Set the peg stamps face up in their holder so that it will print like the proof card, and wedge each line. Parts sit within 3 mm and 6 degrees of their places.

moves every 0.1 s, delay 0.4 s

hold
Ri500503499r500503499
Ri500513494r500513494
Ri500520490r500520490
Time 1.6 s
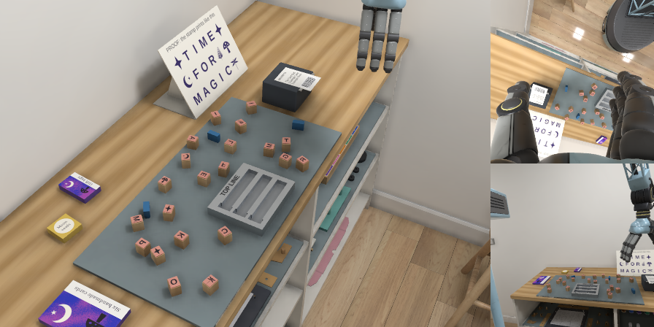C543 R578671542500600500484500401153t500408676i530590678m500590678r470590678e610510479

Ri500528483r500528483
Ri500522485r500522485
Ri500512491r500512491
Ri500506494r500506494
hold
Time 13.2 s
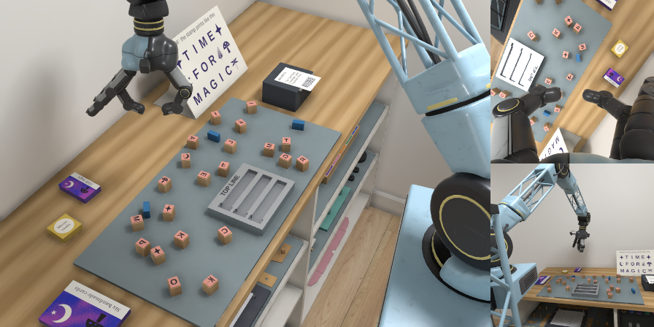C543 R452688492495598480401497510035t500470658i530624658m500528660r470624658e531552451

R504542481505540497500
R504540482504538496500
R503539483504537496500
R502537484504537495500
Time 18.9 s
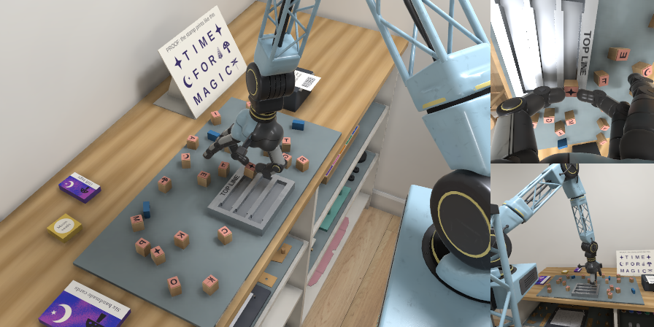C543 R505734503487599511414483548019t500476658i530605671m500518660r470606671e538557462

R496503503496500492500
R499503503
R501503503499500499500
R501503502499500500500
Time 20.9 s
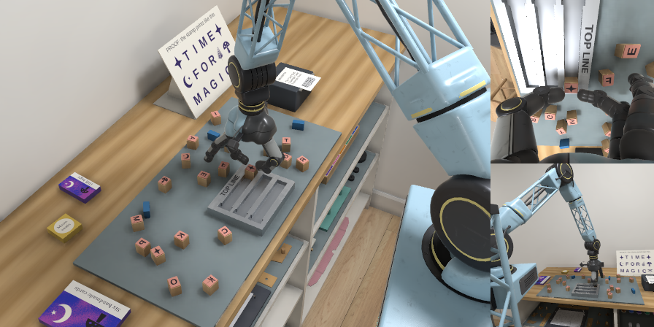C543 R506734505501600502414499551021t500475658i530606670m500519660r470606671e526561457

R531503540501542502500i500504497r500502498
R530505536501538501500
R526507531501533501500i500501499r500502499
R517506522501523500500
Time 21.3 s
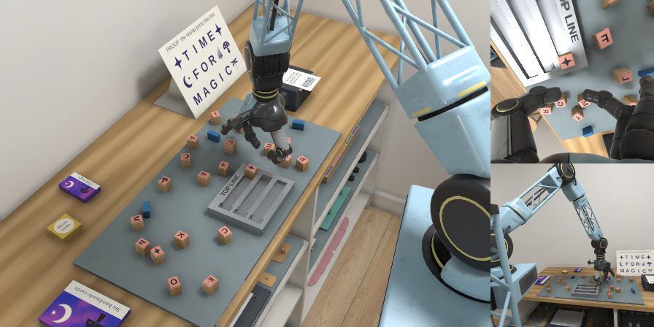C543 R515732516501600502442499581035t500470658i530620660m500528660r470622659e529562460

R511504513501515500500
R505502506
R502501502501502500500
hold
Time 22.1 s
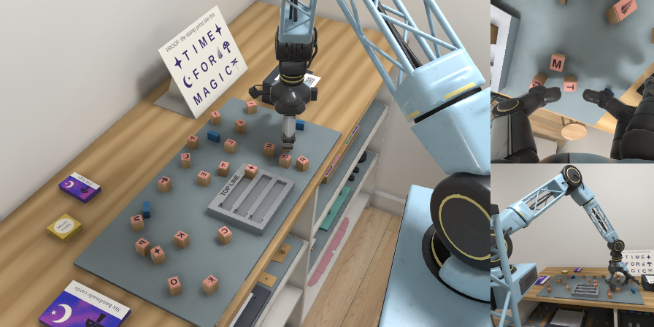C543 R529735535500600503506497600036t500469658i530624657m500528660r470625657e530570468

R498511498501498499500t500505500m500495500
R498513498t500505500
R500509499t500504500m500495500
R501504500t500503500m500495500
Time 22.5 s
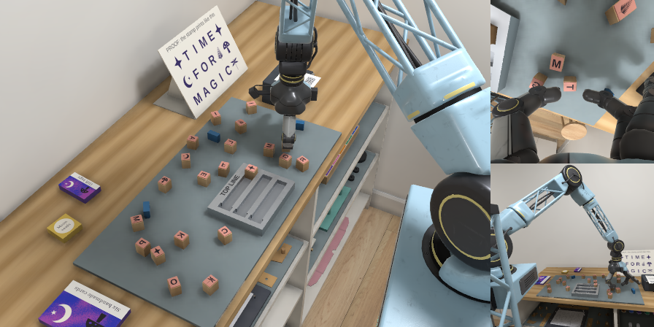C543 R529735535500600504506496600036t500469658i530624657m500528660r470625657e530570468

Rt500503500m500495500
Rt500503500m500495500
Rt500504500m500495500
Rt500504500m500495500
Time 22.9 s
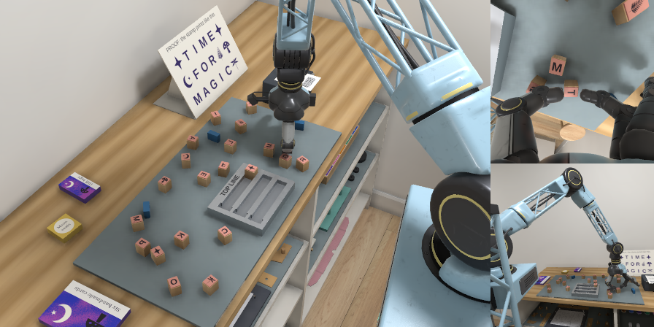C543 R529739534501600504504496600026t500474658i530624657m500523660r470625657e529573469

Rt500500499m500499499
Rt500501499i500495504m500496498r500496503
Rt500501498i500493506r500493506
R500498500t500503499i500493506m500495498r500493506
R500494499500499500500i500493506r500492506
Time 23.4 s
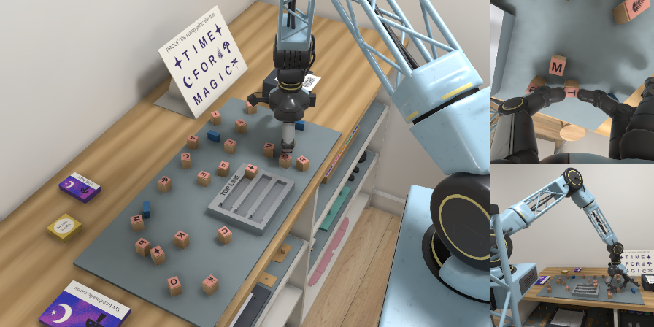C543 R529739534501600504504496600019t500477659i530624657m500518661r470625657e529573469

R498486497500497500500i500492506r500492506
R495479493501494500500i500492506r500493505
R488475484502487499500i500493504r500493505
R481476474503478499500
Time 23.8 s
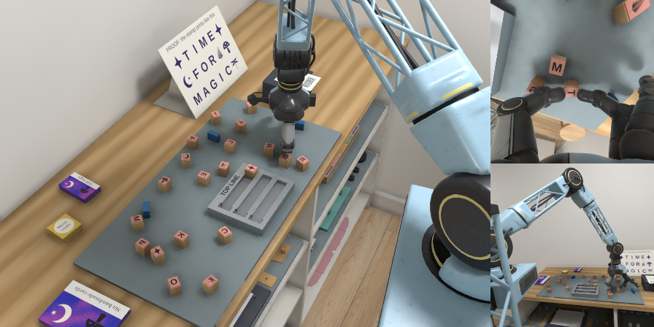C543 R529739534501600504504496600019t500476658i530618662m500518660r470619662e529573469

R473481463504469500500i500496502
R468487456505462500500
R466493452505459501500
R465497452505459502500
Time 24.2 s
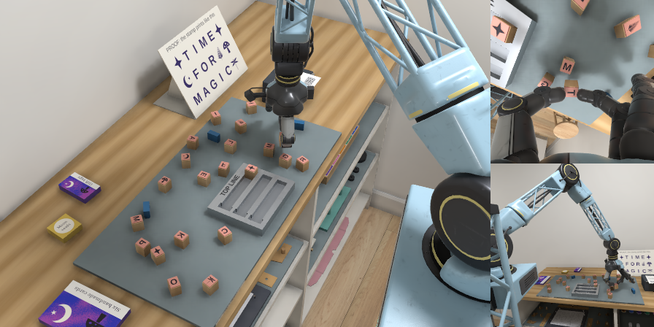C543 R526731530501600506491494599019t500476658i530609669m500518660r470610669e529566464

R469500456504463503500
R474501462503468503500
R480502473502477502500
R488505484501485502500
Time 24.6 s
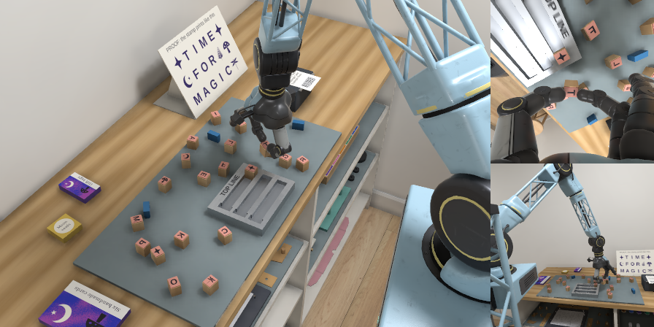C543 R513726512495599513442487580019t500476658i530606670m500518660r470608670e532555456

R495510493
R499513498499498501500
R500512500
R500508501
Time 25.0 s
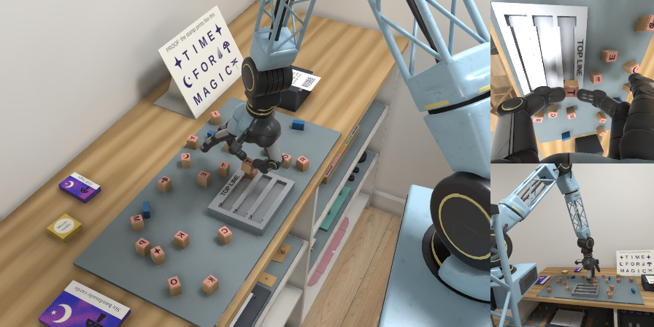C543 R503727498487598514415482550019t500476658i530606670m500518660r470608670e536551455

hold
hold
hold
R500503500500500499500
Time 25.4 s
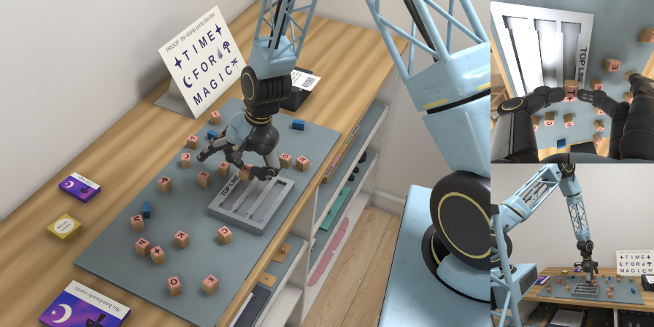C543 R502731497486598513413481547019t500476658i530606670m500518660r470608670e537554458

R501505500
R500505500500500499500
R502502500500501499500
R502501500
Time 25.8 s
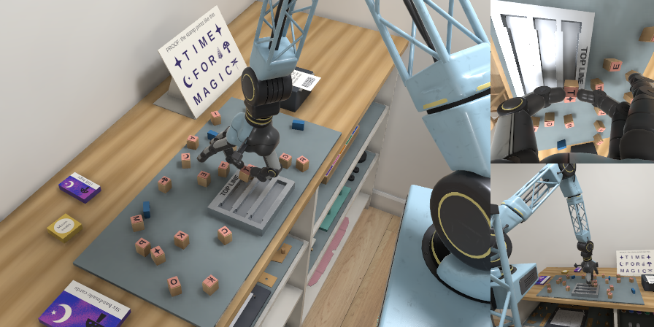C543 R502732497486598513414481547019t500476658i530606670m500518660r470608670e537555459

R503501499499500498500
R501502500498500496500
R498503501497500494500
R496503502495500491500
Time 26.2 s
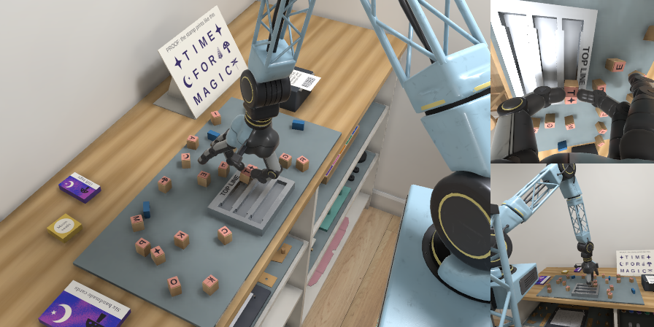C543 R503734498487598513414483547019t500476658i530606670m500518660r470608670e535556459

R496503503494500489500
R497502504496500492500
R499503503
R502503503499500500500
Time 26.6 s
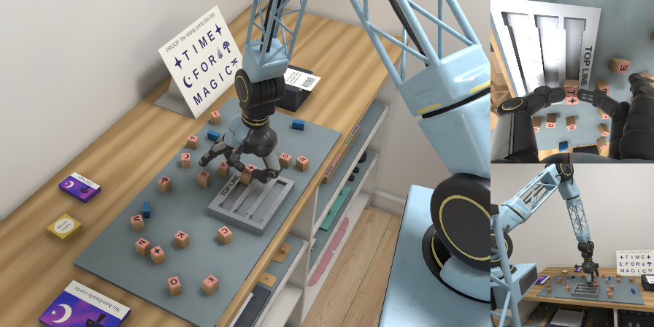C543 R503735498493599509413489548018t500477658i530606670m500518660r470608670e531557457

R501503502
R500502501
hold
hold
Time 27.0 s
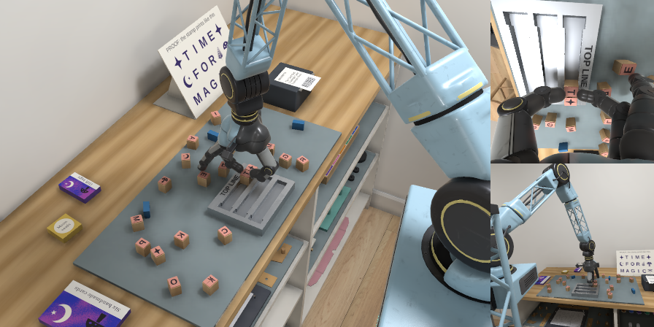C543 R502736499502600504412499548018t500477658i530606670m500518660r470608670e522560454

Rt500501499m500498499
R500499500499500500500t500500501m500499500
R500498500t500499500m500501500
R500496500t500499500
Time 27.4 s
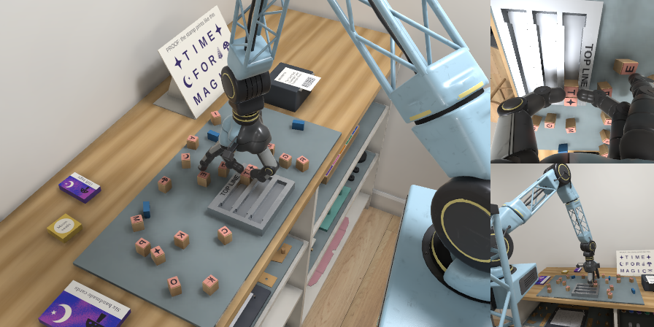C543 R502736499501600504412499548018t500477658i530606670m500518660r470608670e523561455

R499493502500497500500t500498500i500501499m500502500r500501499
R498490505500493500500t500496500i500510494m500506500r500509494
R496492513500485501500t500493499i500513492m500509500r500513491
R493494521500476501500t500495499i500514490r500513490
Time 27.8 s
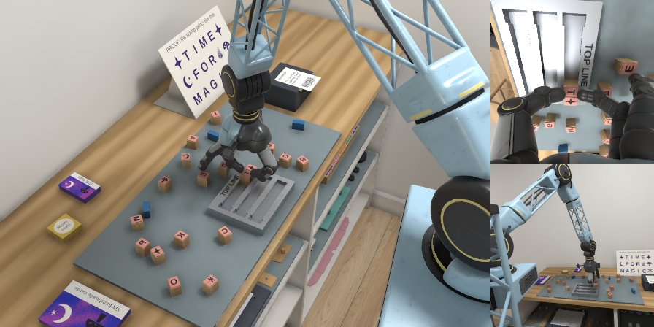C543 R502736499501600503412499548019t500476659i530606670m500518660r470608670e523561455

R491497531500466501500i500509493
R489499537500459501500i500505495r500505496e522513526
R488500540500456501500i500505496r500505496
R487500541499455501500i500504496r500505496
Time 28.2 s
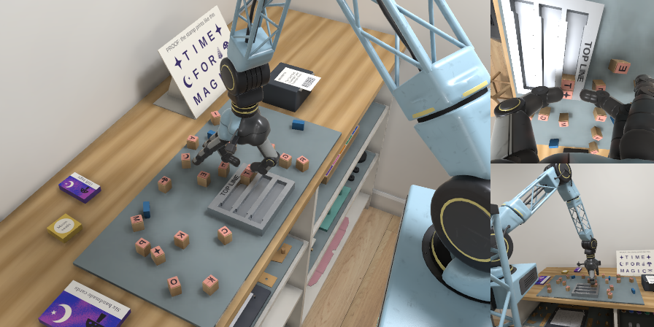C543 R501733502500600503406499535030t500472658i530617664m500525660r470618663e526559456

R487500540499455501500i500503497
R487500541499455502500i500504496
R487499541499455502500
R487499541499455501500
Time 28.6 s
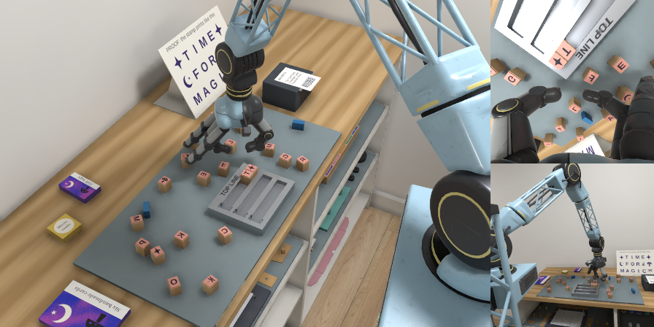C543 R496732517498600502403498478035t500470657i530621660m500528660r470623659e534564465

R487500541499455501500
R486501540499455501500
R487502540500456501500
R487503538500457500500
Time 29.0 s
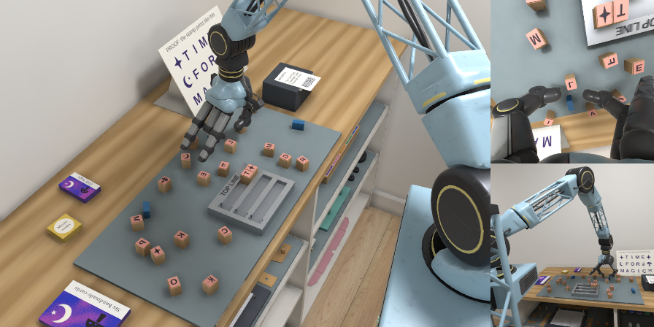C543 R491732533497600498435496424035t500469658i530621661m500528660r470624657e545575478

R488505535500460500500
R489507531500464500500
R492507523500474500500
R494505514501483500500
